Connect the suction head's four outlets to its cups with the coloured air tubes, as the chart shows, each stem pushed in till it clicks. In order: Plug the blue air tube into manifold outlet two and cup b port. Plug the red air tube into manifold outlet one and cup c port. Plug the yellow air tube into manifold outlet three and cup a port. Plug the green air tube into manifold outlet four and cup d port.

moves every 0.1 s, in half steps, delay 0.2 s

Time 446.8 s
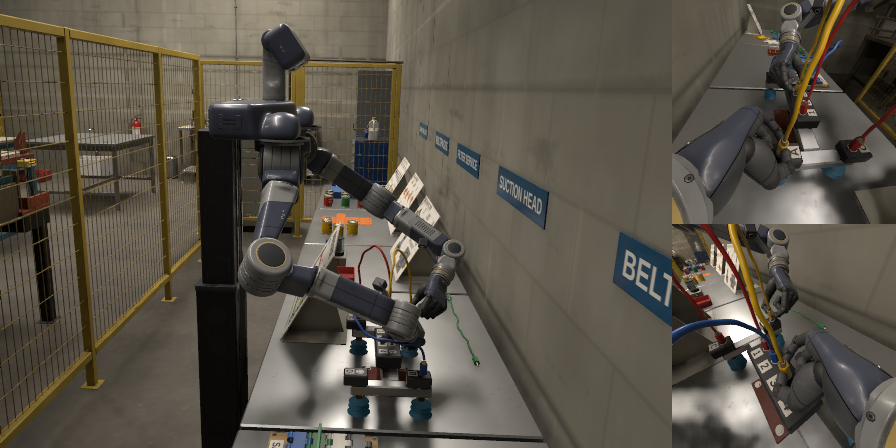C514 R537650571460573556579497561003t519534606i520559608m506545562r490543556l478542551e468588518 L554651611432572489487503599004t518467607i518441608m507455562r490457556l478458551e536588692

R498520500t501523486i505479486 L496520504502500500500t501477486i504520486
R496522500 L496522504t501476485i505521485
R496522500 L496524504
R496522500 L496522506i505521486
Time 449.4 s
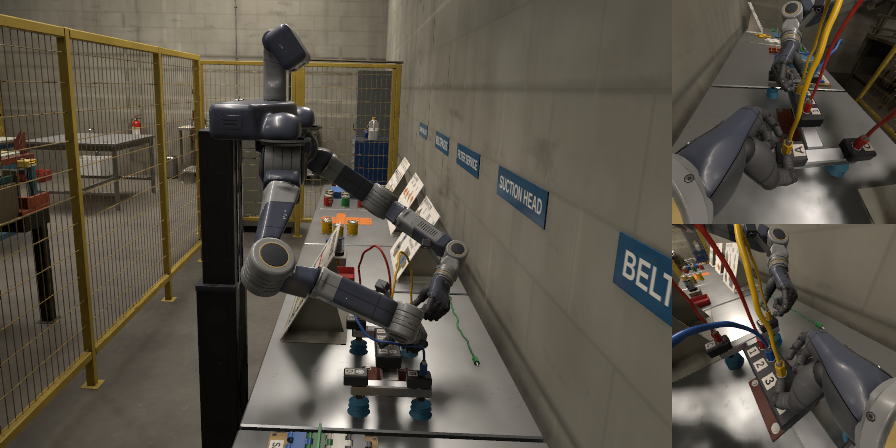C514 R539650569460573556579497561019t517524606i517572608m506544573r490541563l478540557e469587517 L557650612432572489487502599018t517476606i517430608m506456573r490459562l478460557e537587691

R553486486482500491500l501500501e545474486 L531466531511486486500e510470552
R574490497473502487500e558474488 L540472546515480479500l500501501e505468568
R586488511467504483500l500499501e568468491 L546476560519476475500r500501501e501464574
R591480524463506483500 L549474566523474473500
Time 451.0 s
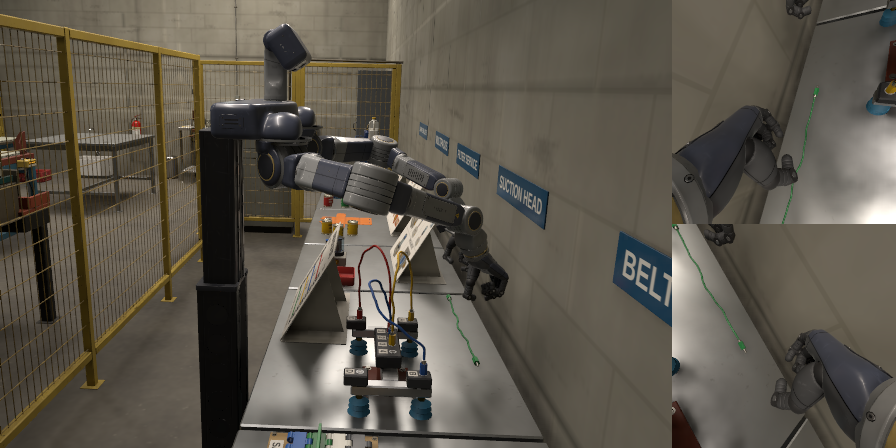C514 R592627578487599494588514544017t516524606i517570608m506544574r490541566l478539559e518548522 L593629651482597513434478572018t517476606i517430608m506457574r490460566l478461559e539551723

hold
B500504500
B500516500
B500530499
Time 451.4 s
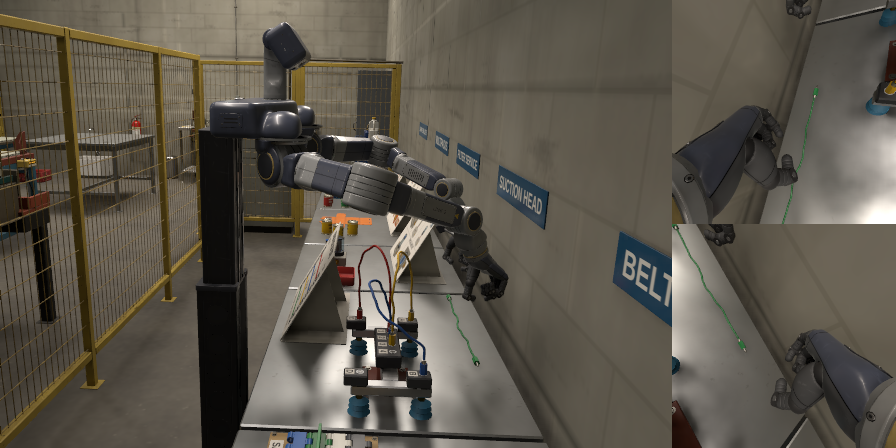C514 R592627578488599494589514544017t516524606i517570608m506544574r490541566l478539559e518548522 L593629651482597513434478572018t517476606i517430608m506457574r490460566l478461559e539551723

B500539499
B500538500
B500527500
hold
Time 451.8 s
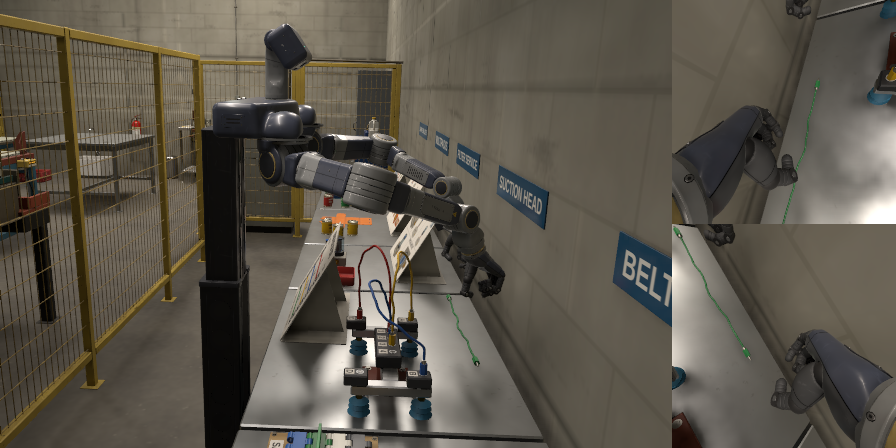C514 R592628588487599495589513544017t516524606i517570608m506544574r490541566l478539559e518548533 L593629661482597513434478572018t517476606i517430608m506457574r490460566l478461559e539551734

hold
hold
hold
hold
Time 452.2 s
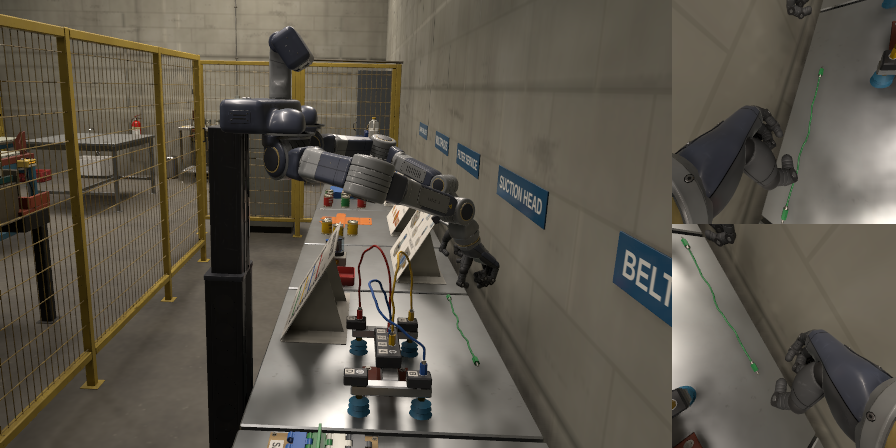C514 R593627598487599493589514544017t516524606i517570608m506544574r490541566l478539559e518548540 L594629671482598512434479572018t517476606i517430608m506457574r490460566l478461559e540551741

hold
hold
hold
hold
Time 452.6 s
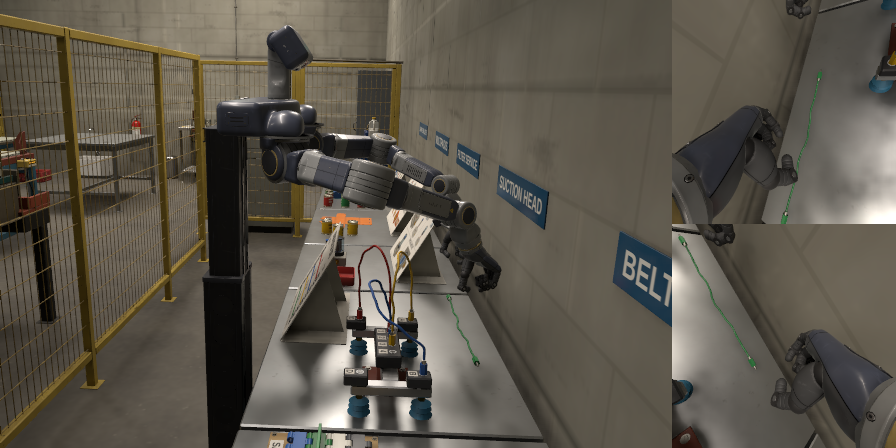C514 R592628595488599495589514544017t516524606i517570608m506544574r490541566l478539559e518548539 L594629668482597513434478572018t517476606i517430608m506457574r490460566l478461559e540551741

hold
R512514506490504502500 L501516524512490490500
R527530521478508503500 L506538558521480479500
R533534535472512503500 L509552576525476477500
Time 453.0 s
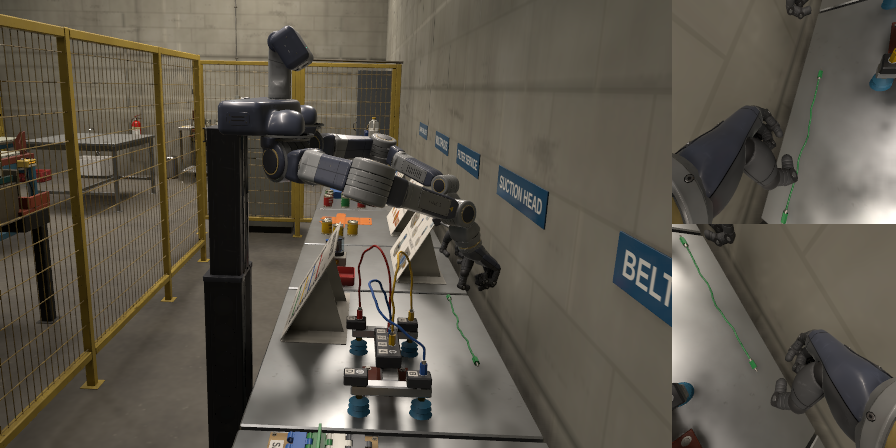C514 R592627596487599494589514544017t516524606i517570608m506544574r490541566l478539559e518548540 L594629669482597513434478572018t517476606i517430608m506457574r490460566l478461559e540551741

R536532539470516503500 L511562580527474477500
R532532537470516499500 L511564578531474475500e509508484
R521534531468514497500e558506596 L511564572533474477500
R513538523464512493500 L511562570533474477500
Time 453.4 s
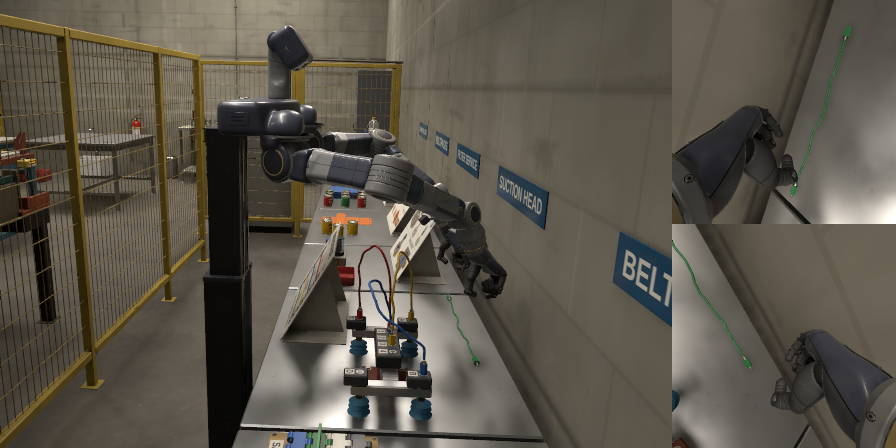C514 R600635601483596477591524532017t516524606i517570608m506544574r490541566l478539559e532548554 L597640684494596529419478555018t517476606i517430608m506457574r490460566l478461559e539549742

R507542520461508488500 L513562572535474479500e503566476
R496552512461502484500 L513562574535474481500e499582472
R492558502459496480500e511558564 L513560572535474481500e495584464
R486568489459490478500e496582542 L513558566535476483500e492582454
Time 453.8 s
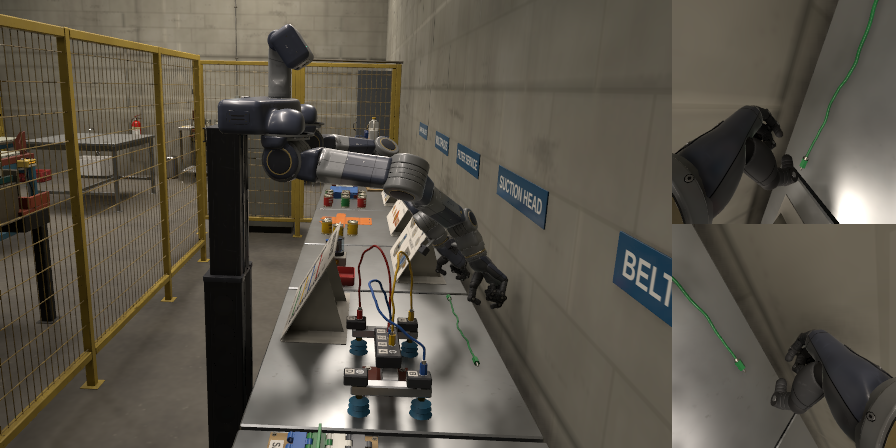C514 R604643606484587454595526517017t516524606i517570608m506544574r490541566l478539559e542550573 L600654701501586552407482533018t517476606i517430608m506457574r490460566l478461559e541557737

R479580479463486478500e485592533 L508554556533478487500
R479582475471486479500e475592521 L506542540526484491500
R481576479481488485500e471586515 L503532526520488493500
R487562487490492490500e475562519 L499522514512492496500
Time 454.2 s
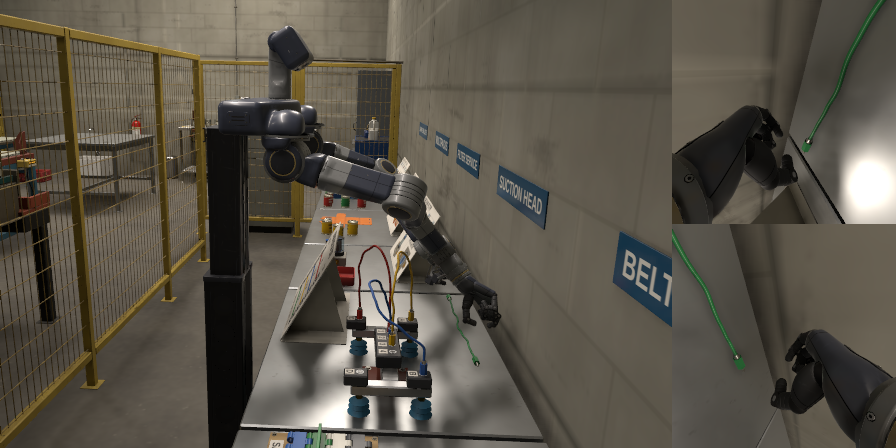C514 R602658603501571430597516516017t516524606i517570608m506544574r490541566l478539559e542566584 L604666717500570571401488511018t517476606i517430608m506457574r490460566l478461559e540574729

R494544494494496494500 L496512506506496498500
R496520498 L498506504
R496504500 L498502500
hold
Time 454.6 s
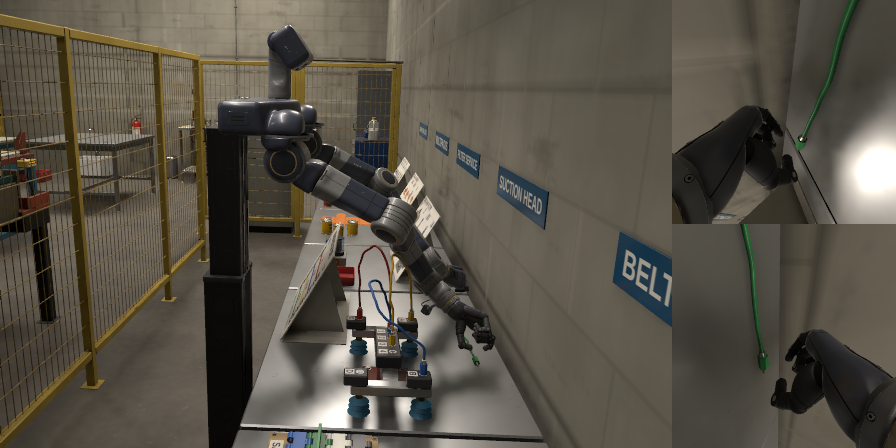C514 R600671600511563423597509521017t516524606i517570608m506544574r490541566l478539559e537580588 L604671721497563578400491504018t517476606i517430608m506457574r490460566l478461559e539580721

hold
R498506500 L498504502
R498514502500498500500 L498512504500502500500
R498518504 L498518504
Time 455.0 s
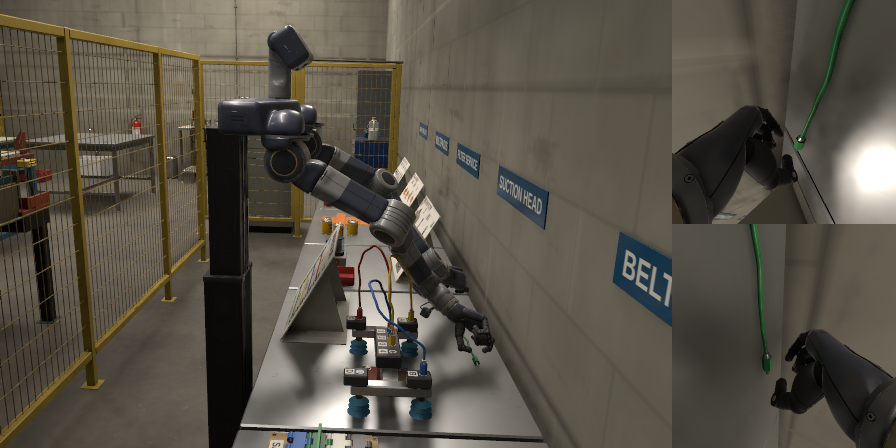C514 R600672600511563423597509521017t516524606i517570608m506544574r490541566l478539559e536580588 L604672721497562578401491504018t517476606i517430608m506457574r490460566l478461559e539580721

R498520502 L498518504
R496524502 L498520502
R498522500 L498522500500502500500
R498518498 L496518500
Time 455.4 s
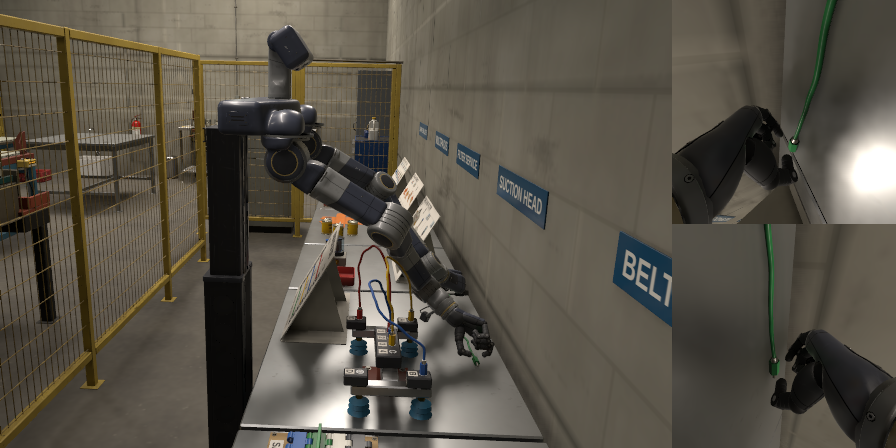C514 R600676600511563423597509522017t516524606i517570608m506544574r490541566l478539559e535583591 L605676722498562578401491504018t517476606i517430608m506457574r490460566l478461559e538583719

R498514500500498500500 L496512500
R496508500 L498506500
hold
hold
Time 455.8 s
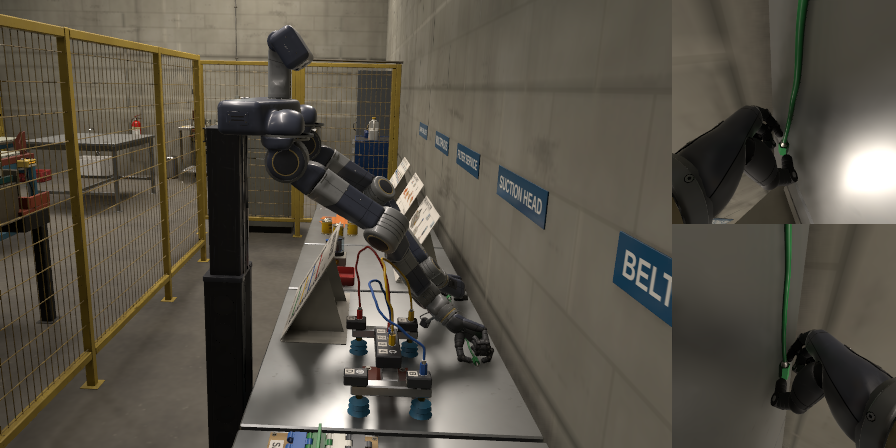C514 R601680600512562423597509522017t516524606i517569607m506544574r490541566l478539559e533586594 L605680722498562578401491505017t517476606i517430608m506457574r490460566l478461559e537586716

Rt501504500i500497501 Lt500496500i500504500
R494508502t501505500i500496501 Lt500495500i500505500
hold
Ri500496501 Lt501498500i501505501
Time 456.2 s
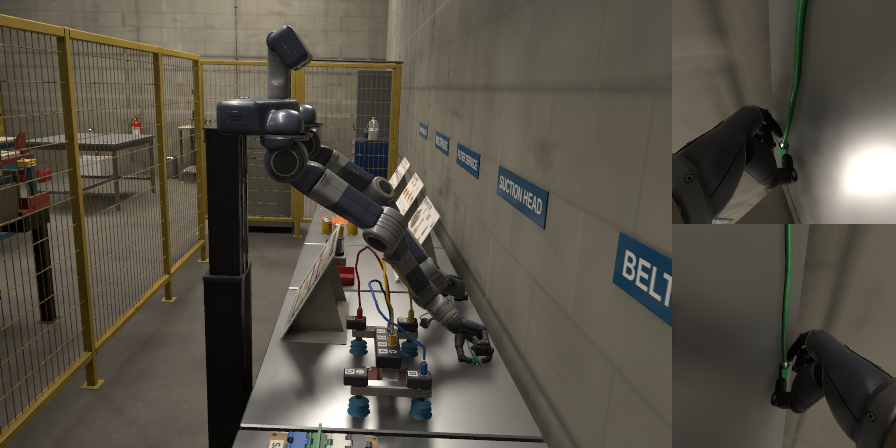C514 R601680600513562423597508523015t517526606i517568607m506544574r490541566l478539559e533587594 L605680722499562578401491505015t517474606i517432607m506457574r490460566l478461559e536586715

Rt500501500i500495500 Lt501499500
Rt500502500i501495500 Lt500498500i500505500
Rt500502500i501495500 Lt500497500i501505500
Rt500503500i500495500 Lt500497500i501505500
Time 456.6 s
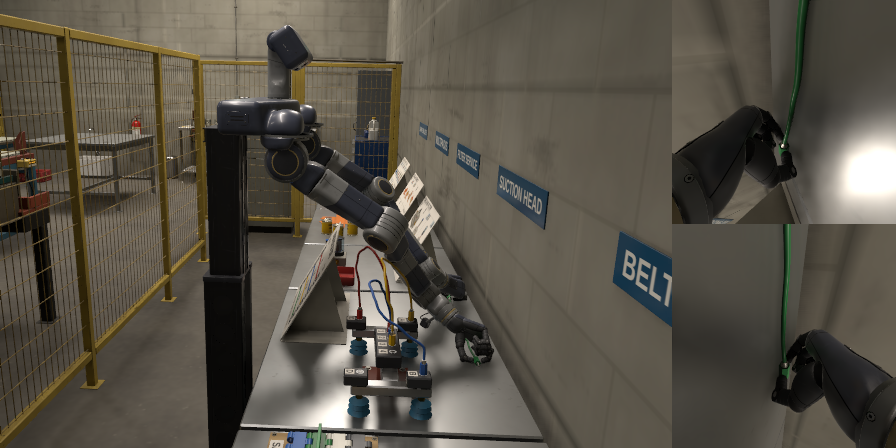C514 R601680601513562423597508523010t517530606i517565608m506544574r490541566l478539559e533587594 L605680722499562578401491505009t518471606i518436608m506457574r490460566l478461559e536586715

Lt500497500i501505500
Rt500503500i500495500 Lt500497498i500504498
Rt501502498i501496498m500500499 Lt501488493i502511493m500500497r500500498l501499498
Rt502511494i503488494m500500497r500500498l501501498 Lt502481488i504518487r500500497
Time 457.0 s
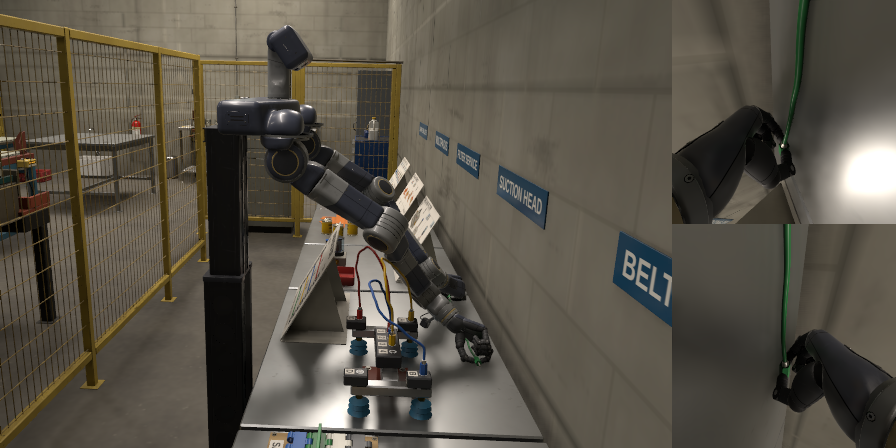C514 R601680601513562423597508523006t517532607i518563608m506544574r490541566l478539559e533587594 L605680722499562578401491505005t517468607i518440608m506457574r490460566l478461559e536586715

Rt503519489i504481489r500500497 Lt503479487i504520487m500500497r500500497l501499497
Rt503520488i504482489m500500497r500500497l501501497 Lt503478487i505521487m500500497r500500497
R490506500t502521487i503481489m500500497r500500497 L494500498t502477486m500500497r500500497l500500498
R492496500m500500497r500500497l500500498 L494492496m500500497r500500497l500500498
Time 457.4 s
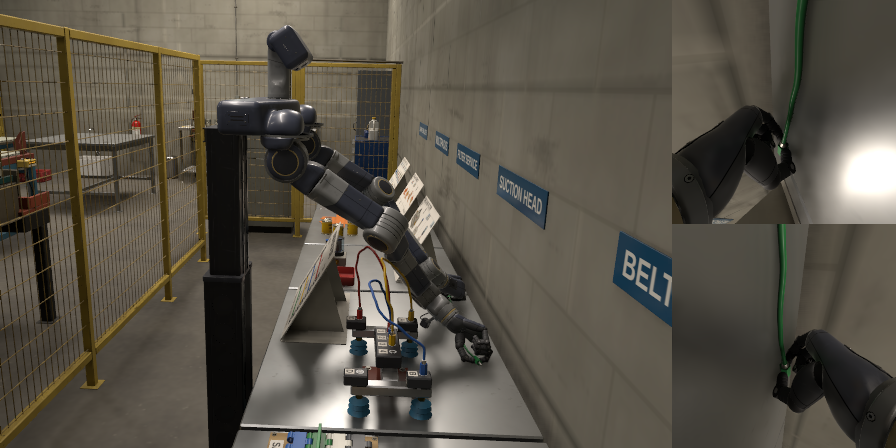C514 R601680600512562423597508523003t518534606i519560606m507544572r490541563l479540558e533587594 L605680722498562578401491505003t519467606i519441607m507457571r490460563l479460556e536586715

R494484502m500500497r500500497l500500498 L496480496i505521486m500500497r500500497l500500498
R496470500i504480488m500500497r500500497l500500498 L498466498t501479486i504519487m500500497r500499497l500499498
R496462500t502518488i503483490m500500497l500501498 L498460498t500483489i503516490m500500497r500499497l500499498
R496464500t501513491i502487493m500500497r500501497l500501498e513476485 L496464498t500487492i503512493m500500497r500499497l500499498
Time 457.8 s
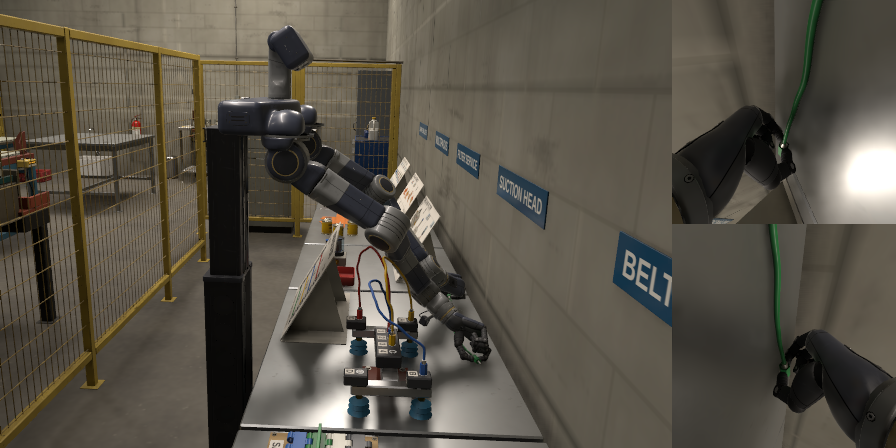C514 R600678601512563423597509523003t518534607i519560607m507544568r490541560l479540555e534585593 L605677722498563578401490505003t519467607i518442608m507457567r490460559l478460554e537585717

R498470500t500509494i502491496m500500497l500501498e512478492 L496470498t499489493i501510494m500500497r500499498l500499498
R498484500r500501498l500501498 L498482500t500490494m500499498
Rt500510494m500501498r500501499 Lr500498499
R498498500
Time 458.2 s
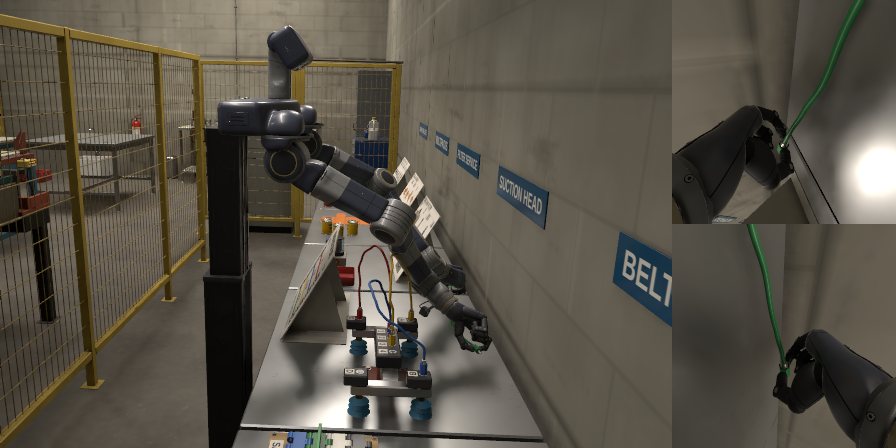C514 R600671601512563423597509523003t518534607i519559607m507544564r490541557l478541552e537580588 L604670721498563578401491506002t517466606i520441608m507456563r490458556l478458551e539580723

hold
hold
hold
R498462502504498502500 L496488498496502500500e504486508
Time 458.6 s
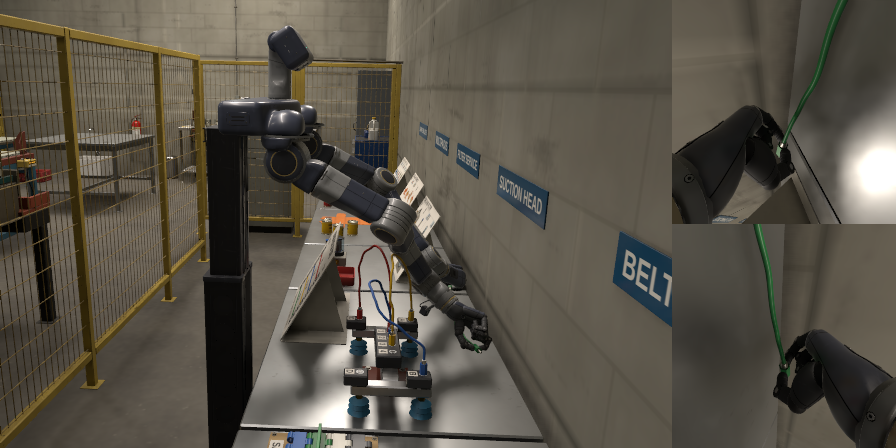C514 R600671601512563423597510523003t518534606i519559607m507545562r490542556l478542551e537580588 L604670721498562578401490505003t517467606i518441608m507456562r490457555l478458551e539580723

R498426504512494504500 L496474494490506502500
R496408510522488509500t501511494i501491495r499501500 L491458486482512507500t501489494i502512494m500499500
R493404516531482513500t501513492i501488494e500420412 L483448481474518511500t501490494i502511494
R493416522535476517500t502516490i502486492e491424418 L479440475469522515500t502489494
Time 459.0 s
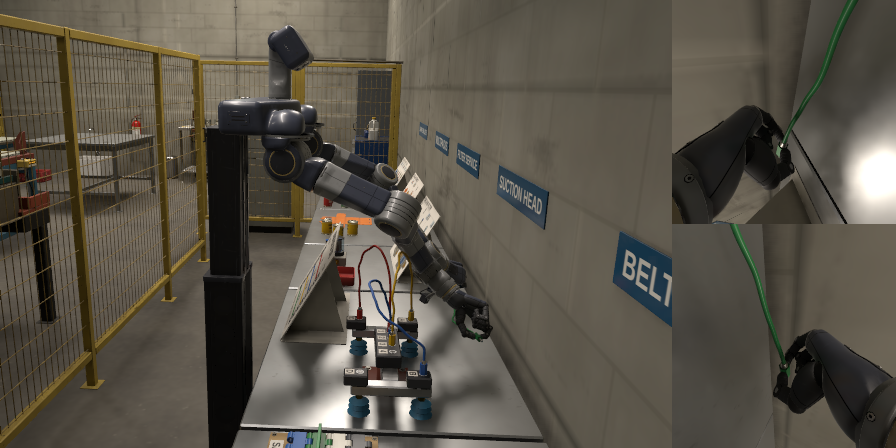C514 R600661603513568428596510527003t518534606i519559607m507545562r490542556l478542551e538574582 L604667720500566575401489509003t517467606i518441608m507456562r490457555l478458551e539576726

R491436524537474520500t502518489i503484491e483440431 L477438471465524517500t502486492i503514492
R491448524535474521500t502520487i503483489 L477436469463526520500t502484490i503516490e475436567
R491456524533474521500t503521486i501481487 L477436467461526522500t502482489i504518489e476432555
R491460524533474521500 L477434465461526524500t502480487i504519487e478434543
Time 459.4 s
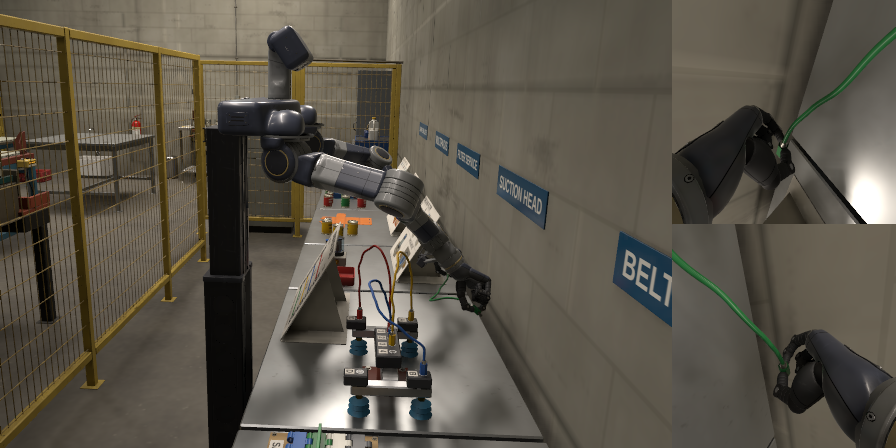C514 R599645608514585450588513546003t518534606i521559608m507545562r490543556l478542551e537558564 L600655714502583556406483530004t518467607i518441608m507455562r490457555l478458551e536564743

R491462520531474519500t503522485 L477434465463524526500t503478486i504521485e477444535
R489460520529474519500 L478432463465524525500
R487460521527476519500 L480430463465524525500t503477485
R489456522525478519500 L480432463465522525500
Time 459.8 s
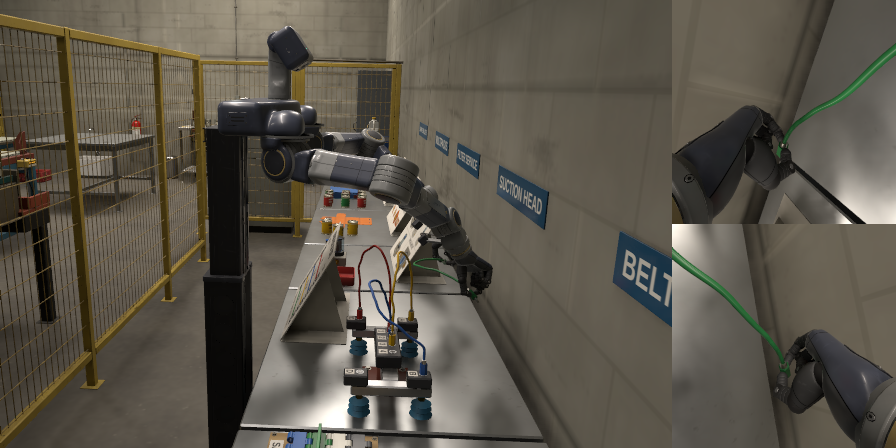C514 R597637614508596473574512566003t518534607i518559607m507545562r490543556l478542551e532549555 L595641706495595532418478552004t518467607i518442608m507455562r490457555l478458551e530549754

R487458523523480519500t503520486i504482488r500500499 L483442465471520525500
R491474516514488511500t502518488i503484490 L489466476483514517500
Rt502516490i503486492 L496488490
R496500500500500502500t501514491i502488493r500501499 Lt501479486i504519487
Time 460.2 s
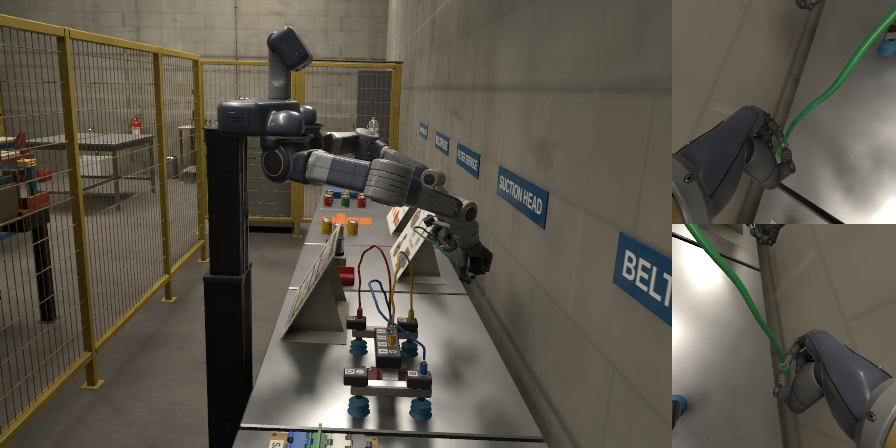C514 R594628620498600491561509579003t519534607i518559607m507545562r490543556l478542551e529550551 L591628698481598512431478569004t519467607i518442608m507455562r490457555l478458551e526548758

Rt500510494i501492496 L498498500498500500500t501483489i504516490m500500499l500500499
Lt500487492i502512493r499499499l500499499
Lt500490494i502510495
Ll501500500
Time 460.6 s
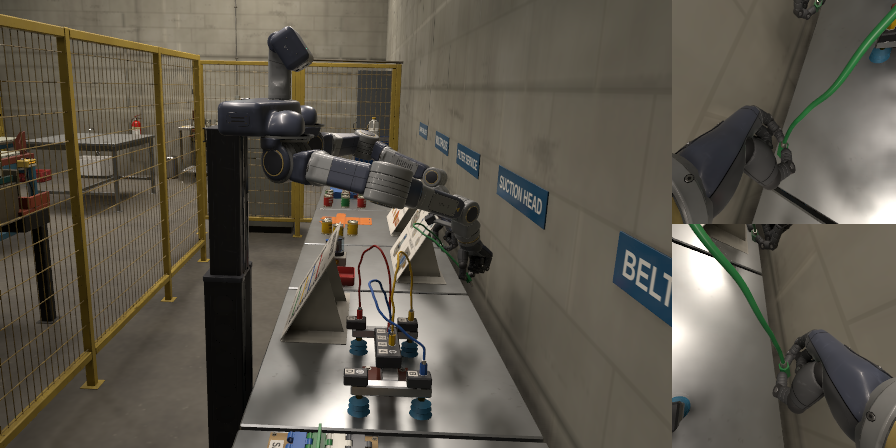C514 R594628620496600491561509579003t518534607i518559607m507545562r490543555l478542551e529551550 L590627697480597510432479571004t519467607i518442608m507455562r490457555l478458550e526550758

Li502510494m500500501r500500501
hold
hold
hold
B500500499
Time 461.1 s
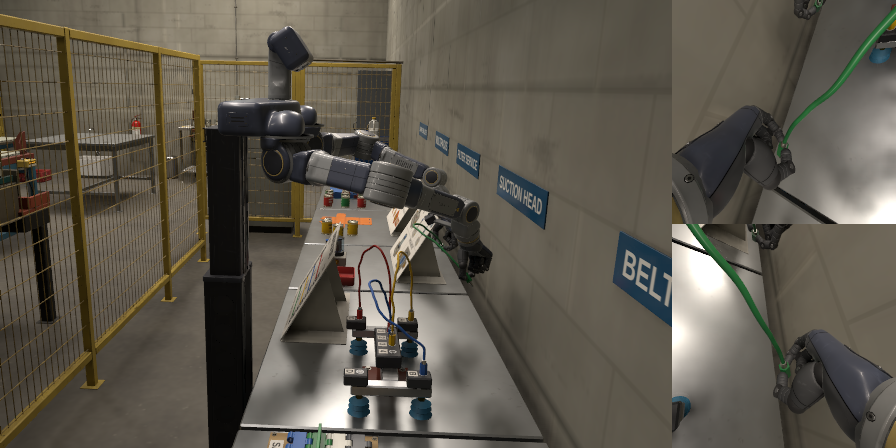C514 R594628620496600491561509579003t518534606i518559608m507545562r490543555l478542551e529551550 L591627697480597510432479571004t518467607i518442608m507455562r490456555l478458550e526550758

B500497492
B501493481
B501488469
L497498490 B501484457
R497500490502500500500 B501479447
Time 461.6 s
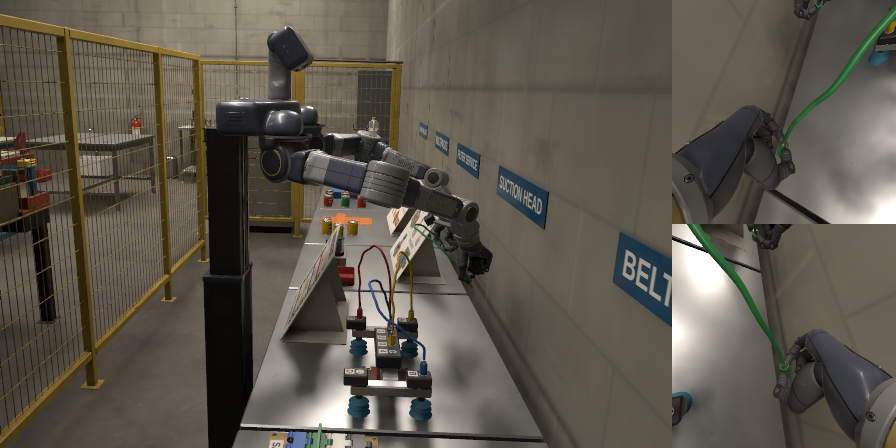C514 R593628616496600491563509577003t518534606i518559608m507545562r490543555l478542551e526551547 L592628693480598510434479572004t518467607i518442608m507455562r490456556l478458550e529550755

B501476439
B500474433
R496496501 B500473428
B501472426
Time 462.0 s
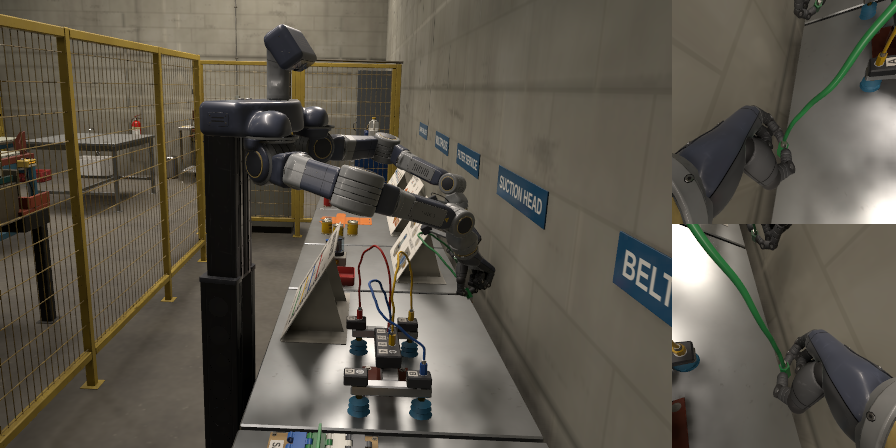C514 R586628584495600492574509566003t518534606i518559608m507545562r490543555l478542551e508551528 L596628661482597514447479582004t518467607i518442608m507455562r490456556l478458550e544550733

B501472425
B500472427
B500473430
B501475435
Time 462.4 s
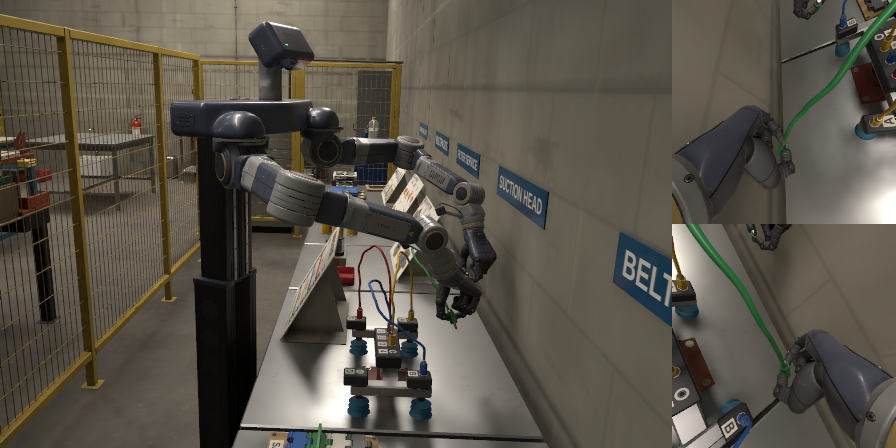C514 R566628544493600494587509548003t518534606i518559608m507545562r490543555l478542551e478551506 L594628616486597517466479592004t518467607i518442608m507455562r490456556l478458550e559550698

B501478443
B501482452
B501486462
B501490473
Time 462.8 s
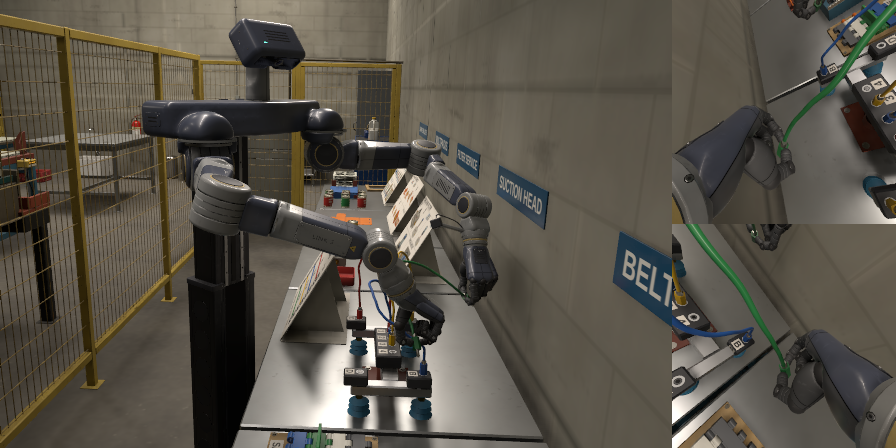C514 R541628512492600496595509529003t518534606i518559608m507545562r490543555l478542551e448551493 L583627577490597520486478597004t518467607i518442608m507455562r490456556l478458550e566550665

B500494485
hold
hold
hold
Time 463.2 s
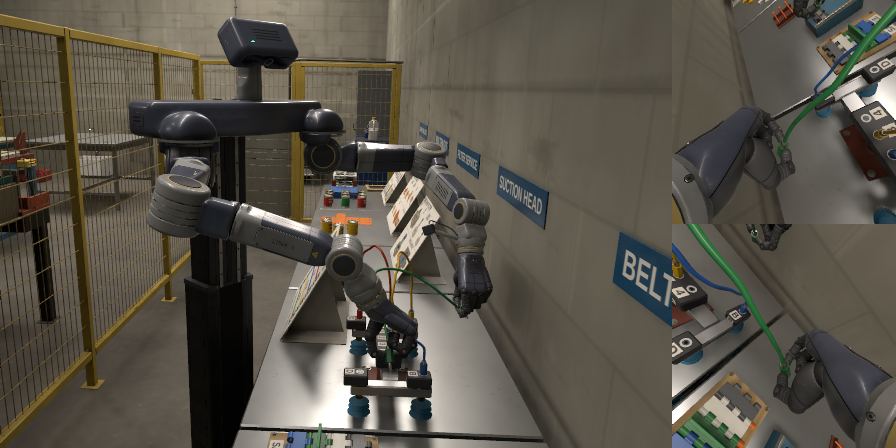C514 R529628500492600496597509521003t518534606i518559608m507545562r490543555l478542551e434551489 L576627561492597521494478597004t518467607i518442608m507455562r490456556l478458550e567550650

hold
hold
hold
hold
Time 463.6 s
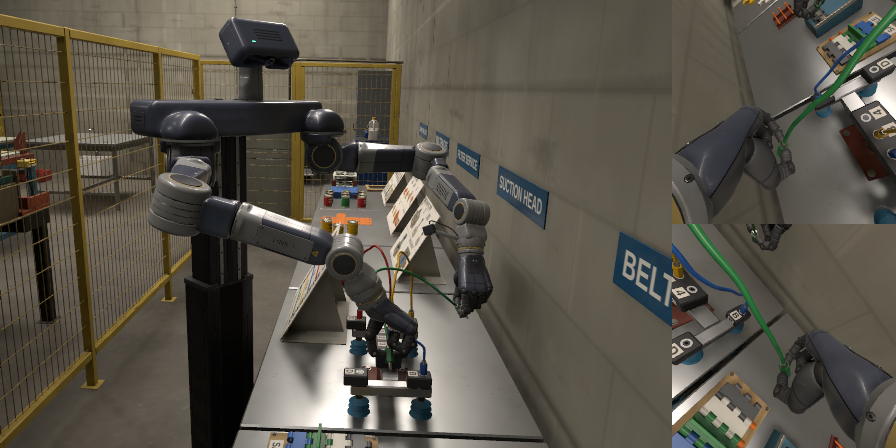C514 R529628500492600496597509521003t518534606i518559608m507545562r490543555l478542551e434551489 L576628562491597521494479598004t518467607i518442608m507455562r490456556l478458550e567550650

hold
hold
hold
hold
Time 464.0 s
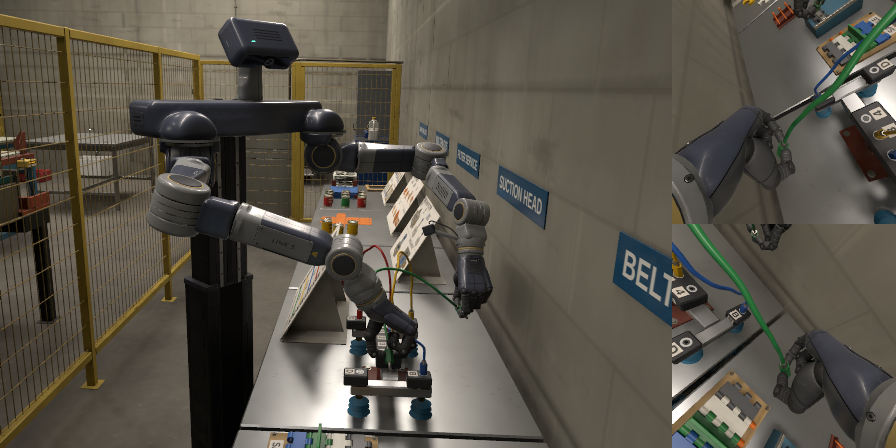C514 R529628500492600496597509521003t518534606i518559608m507545562r490543555l478542551e434551489 L576628561491597521494479598004t518467607i518442608m507455562r490456556l478458550e567550650

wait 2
R488506525515494502500 L478508493498512513500
R478512550530488505500 L457520486499522525500
R474522557535484506500 L446530479500526533500
R472528556537484507500 L444534475497528535500t500488493i502511493l500500501
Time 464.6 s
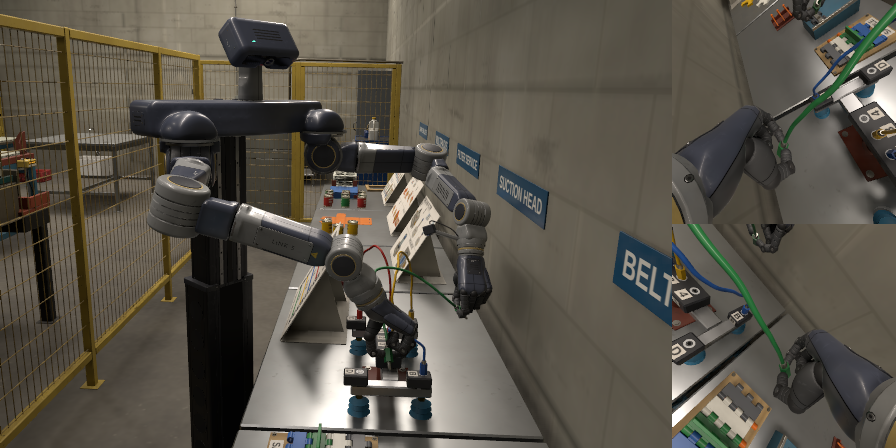C514 R528629503491600501597509523003t518534606i518559608m507545562r490543555l478542551e433553489 L574628561488597520498479598004t518467607i518442608m507455562r490456556l478458550e566552649

R471532554537486507500e504552513 L441534478496526537500
R474530554537486507500 L438530483497522538500t501486492i503513492
R476526557535486508500 L437522493498520540500t501484490i503515490
R481524559534486507500 L435516503498520540500t502481489i504517489e482538454
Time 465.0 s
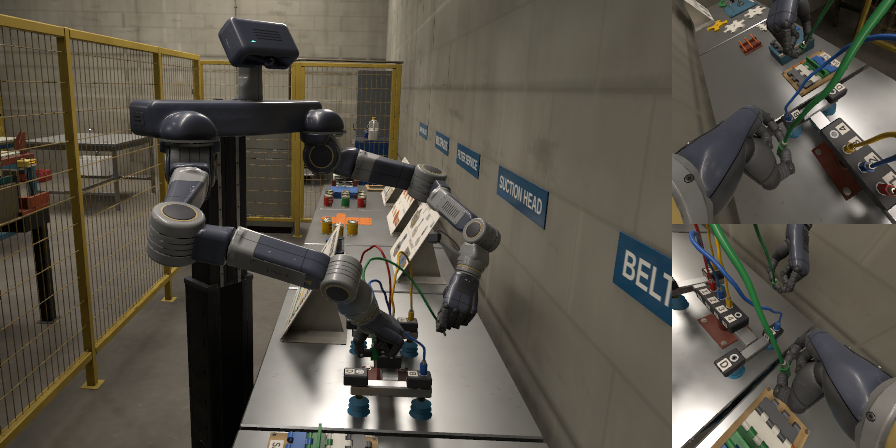C514 R522635516484595526593505536003t518534606i518559608m507545562r490543555l478542551e432565492 L562635556468592523523484596004t518467607i518441608m507455562r490456556l478458551e564566640

R483522559532486508500 L436510513501520540500t501485491i503514491l500500499
R489520559534486510500 L438506522503520538500t500490494i501510494r500500499
R495520551528488510500 L448506526503518533500t501490494
R498520542522490507500 L461508525505514526500t501488493i502511493l501500500
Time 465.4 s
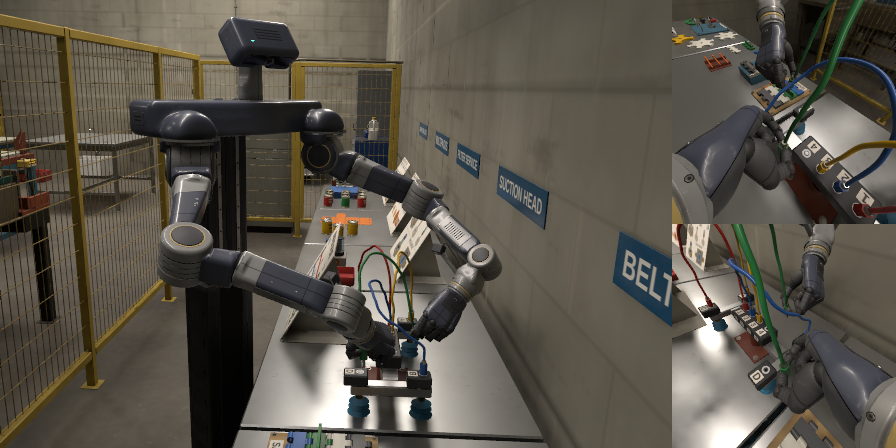C514 R518640529475584548588500547003t518534606i518559608m507545562r490543555l478542551e435576496 L547639556446578530542495591004t518467607i518441608m507455562r490456556l478458551e560575631

R499520528515492505500 L474512522505510517500t501490494i502510494
R499518517510496505500 L482516513502506511500r500500501l501500501
R498510507
L497502503
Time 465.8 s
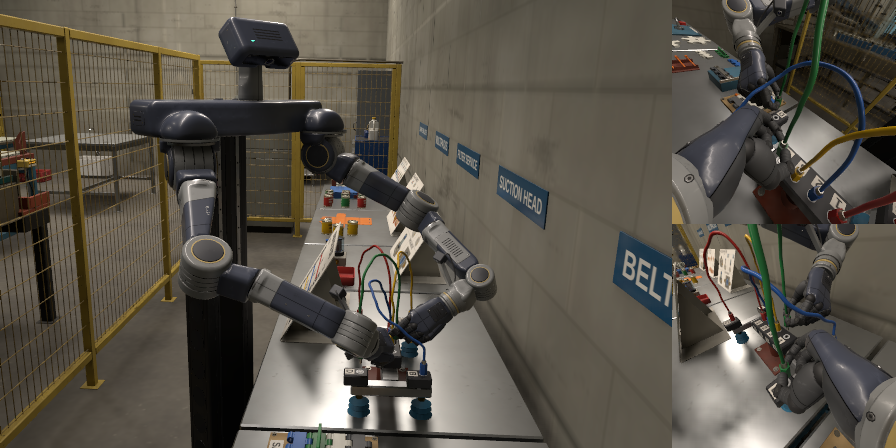C514 R517644539466573560584495554003t518534606i518559608m507545562r490543555l478542551e442583502 L538641561435565538552502585004t517467607i518441608m507455562r490456555l478458550e557581627

hold
hold
hold
hold
hold
